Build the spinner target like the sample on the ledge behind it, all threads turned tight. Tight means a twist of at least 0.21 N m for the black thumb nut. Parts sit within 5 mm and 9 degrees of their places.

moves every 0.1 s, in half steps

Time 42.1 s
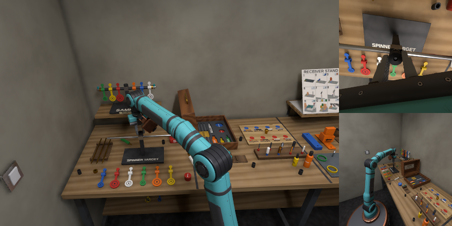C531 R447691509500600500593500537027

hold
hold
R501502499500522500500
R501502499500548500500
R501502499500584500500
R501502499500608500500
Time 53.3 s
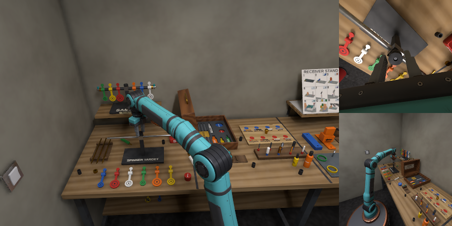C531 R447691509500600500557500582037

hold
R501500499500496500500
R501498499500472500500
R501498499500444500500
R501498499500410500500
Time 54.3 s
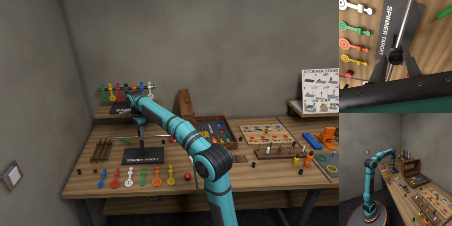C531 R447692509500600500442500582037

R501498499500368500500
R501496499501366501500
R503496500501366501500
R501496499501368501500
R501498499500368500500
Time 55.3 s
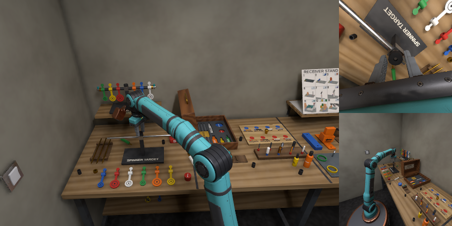C531 R447692509500600500457500409037

R501498499500368500500
R501496499500368500500
R501496499500368500500
R501496499500368500500
R501498499500368500500
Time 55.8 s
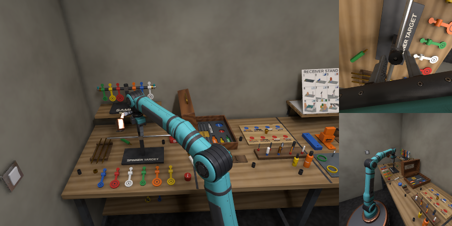C531 R447692509500600501557501418037

R503498497499368499500
R501498499499368499500
R501498499499370499500
R501498499500386500500
R501498499500408500500
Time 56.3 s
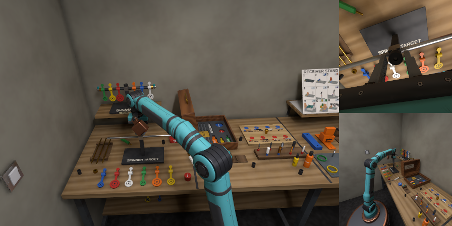C531 R447692509500600500600500501037

R501498499500444500500
hold
hold
R503496497500500500463
hold
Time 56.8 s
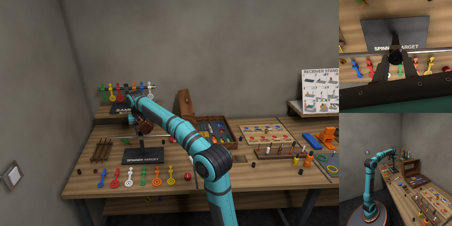C531 R447692509500600500598500519027

hold
R501496499
R501496499500506500500
R501496499500528500500
R501496499500556500500
R501496499500590500500
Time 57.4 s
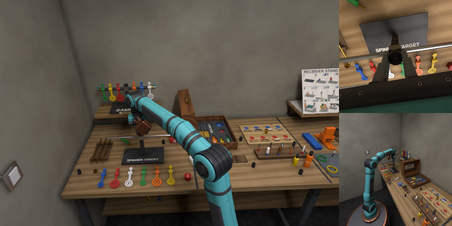C531 R447692509500600500600500509027

R501496499500614500500
R501496499500628500500
R501496499500632500500
R501496499500632500500
R501496499500632500500
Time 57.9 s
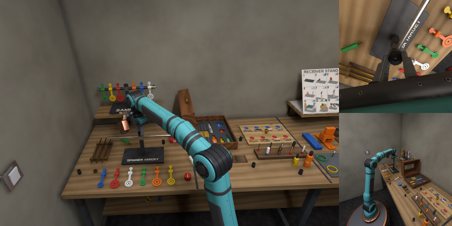C531 R447692509500600500568500426027

R501496499500632500500
R501496499500632500500
R501496499500632500500
R501496499500632500500
R501496499500634500500
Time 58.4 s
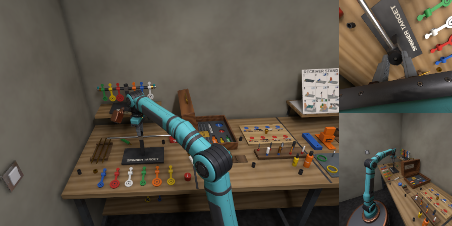C531 R447692509500600500461500408027

R501496499500634500500
R501496499500632500500
R501496499500632500500
R501496499500632500500
R501496499500632500500
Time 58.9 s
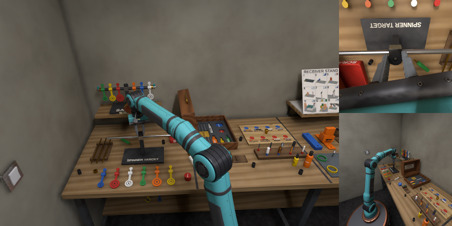C531 R447692509500600500403500477027

R501496499500632500500
R501496499500632500500
R501496499500634500500
R501496499500634500500
R501496499500632500500
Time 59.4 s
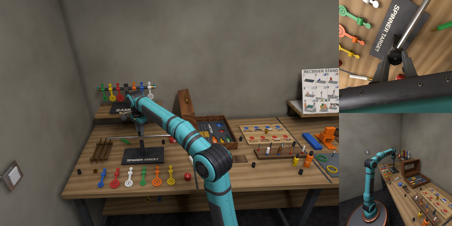C531 R447692509500600500439500580027

R501496499500632500500
R501494499500632500500
R501494499500630500500
R501494499500614500500
R501494499500592500500
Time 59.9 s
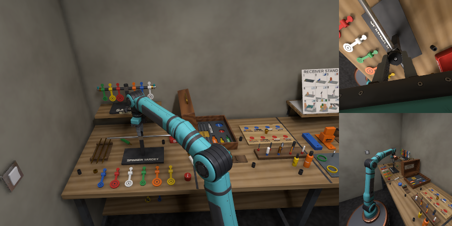C531 R447692509500600500535500594027

R501494499500556500500
hold
hold
hold
R501494499500500500510
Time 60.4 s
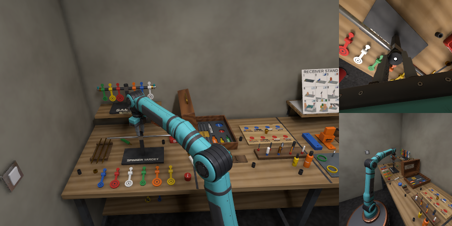C531 R447692509500600500557500582027

hold
hold
hold
R501498499500496500500
R501498499500472500500
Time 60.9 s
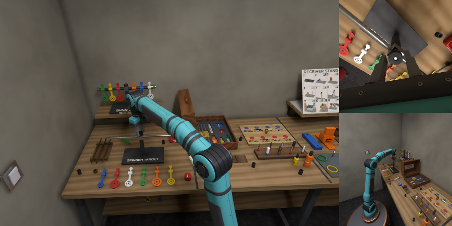C531 R447691509500600500555500583037

R501498499500444500500
R501498499500410500500
R501498499500386500500
R503498497501372501500
R503498497501368501500
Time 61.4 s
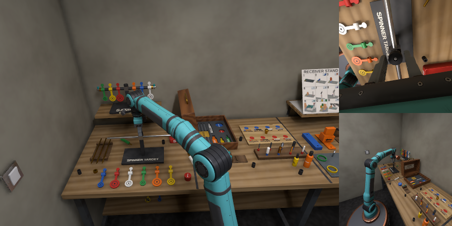C531 R447692509500600499480501598037

R503496497501368501500
R501498499501368499500
R501498499501366499500
R501498499500366500500
R501496499500368503500
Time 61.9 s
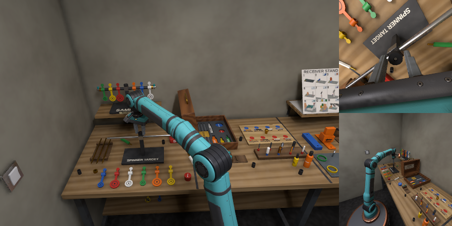C531 R447692509501600500409501542037

R503498500500368503500
R503498500501368501500
R501498499500368500500
R501496499500368500500
R501498499500368500500
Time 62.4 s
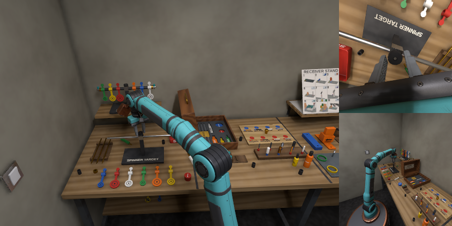C531 R447692509501600500424501434037

R501498499500368500500
R503498497499368501500
R501496499499368501500
R503496500499368501500
R501498499500368500500
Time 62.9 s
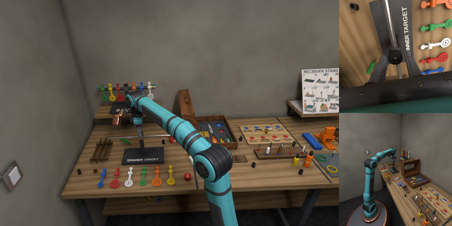C531 R447692509500600500508500400037

R501498499500368500500
R501498499500366500500
R501496499499366499500
R501498499499368499500
R501498499500372500500
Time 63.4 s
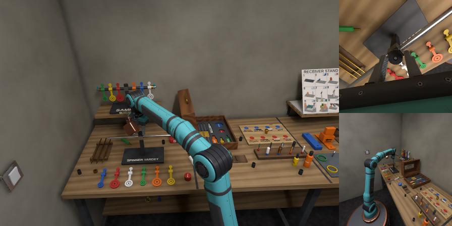C531 R447692509500600500594500466037

R501498499500386500500
R504496499500408500500
R501498499500444500500
R501498499
R501498499
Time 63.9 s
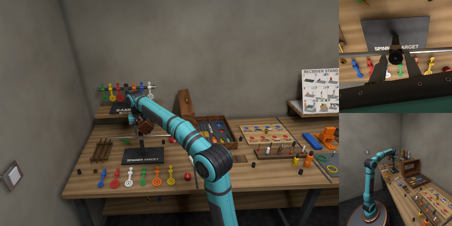C531 R447692509500600500598501519037

R501498499501500499463
hold
hold
R501498499
R501498499500506500500
R501498499500528500500
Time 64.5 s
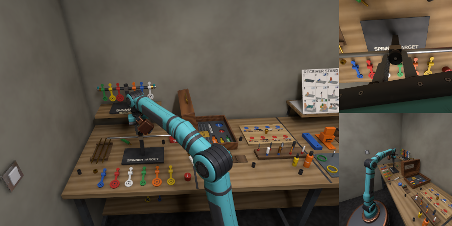C531 R447692509500600500598500518027

R501498499500558500500
R501498499500590500500
R501498499500614500500
R501498499500626500500
R501496499500632500500
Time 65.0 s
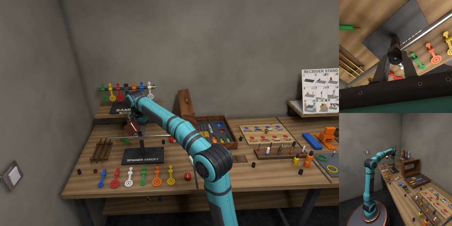C531 R447692509500600500587500451027

R501496499500632500500
R501496499500632500500
R501496499500632500500
R501496499500632500500
R501496499500634500500
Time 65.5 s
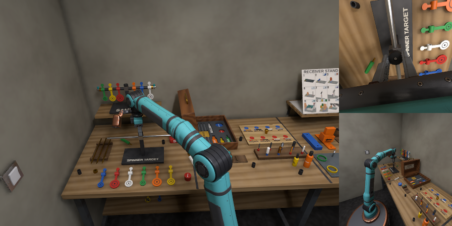C531 R447692509500600500502500400027

R501496499500634500500
R501496499500632500500
R501496499501632501500
R501496499501632501500
R501496499501632501500
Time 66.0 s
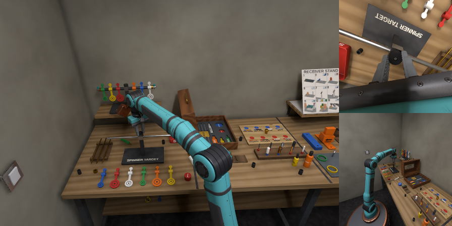C531 R447692509500600500414500448027

R501496499500632500500
R501496499500632500500
R501496499500634500500
R501496499500634500500
R501496499500632500500
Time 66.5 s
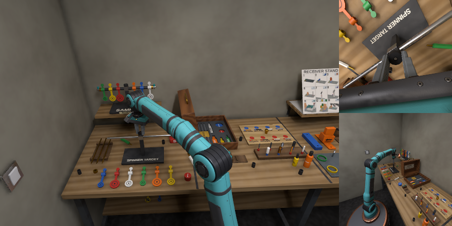C531 R447692509500600500408500539027

R501496499500632500500
R501496499501632499500
R501496499500632500500
R501496499500632500500
R501496499500630500500
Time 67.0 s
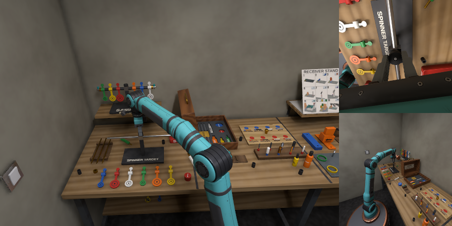C531 R447692509500600500497500600027

R501496499500614500500
R501496499500592500500
R501496499500556500500
hold
hold
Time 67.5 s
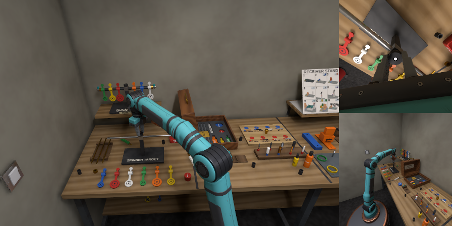C531 R447692509500600500556500583027

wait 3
R501494499
hold
hold
R501494499500500500510
hold
hold
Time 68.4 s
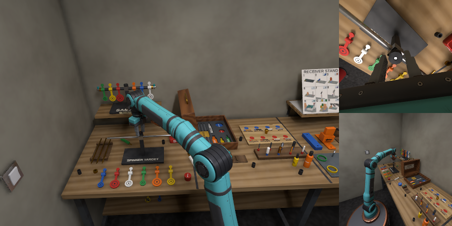C531 R447691509500600500557500582037

hold
R501498499500486500500
R501498499500460500500
R501498499500426500500
R501498499500396500500
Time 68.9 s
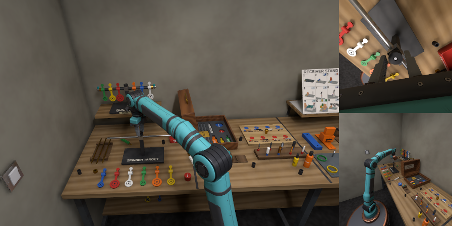C531 R447692509500600500537500593037

R501498499500376500500
R501496499500370500500
R501496499500368500500
R501496499501368501500
R503498497501366501500
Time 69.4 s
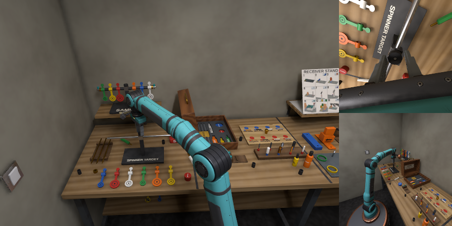C531 R447691509500600499434501575037

R503498497501368501500
R501498499501368501500
R501498499500368500500
R501498499500368500500
R501498499500368500500
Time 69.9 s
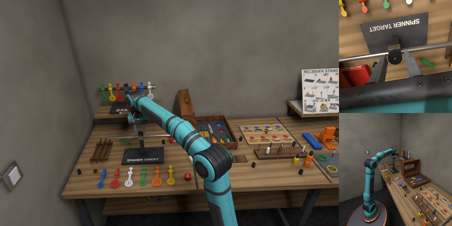C531 R447692509501600500402501481037

R501496499501368501500
R501496499500368503500
R504496499499368501500
R503498500500368500500
R501498499500366500500
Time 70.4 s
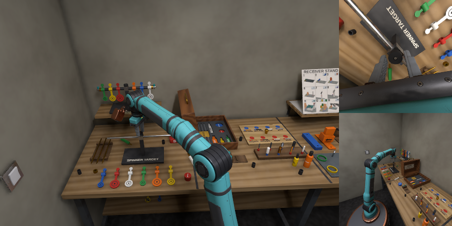C531 R447691509500600500467500406037

R501498499500366500500
R501498499500368500500
R503498500500368500500
R501498499499368499500
R501498499499368499500
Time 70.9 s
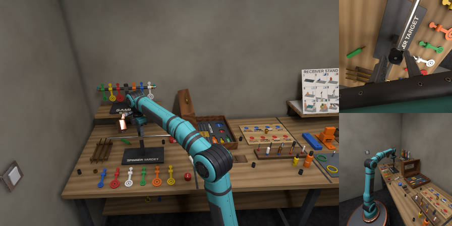C531 R447691509500600501565500424037

R501498499499368499500
R501496499500368500500
R503496497500378500500
R501498499500396500500
R501498499499426499500
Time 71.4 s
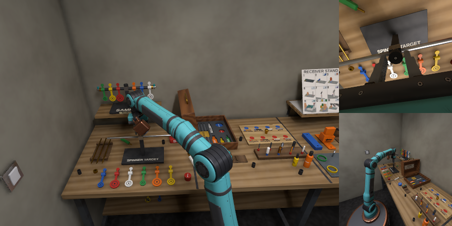C531 R447691509500600500600500508037

R501498499499460499500
hold
hold
R501498499500502500463
hold
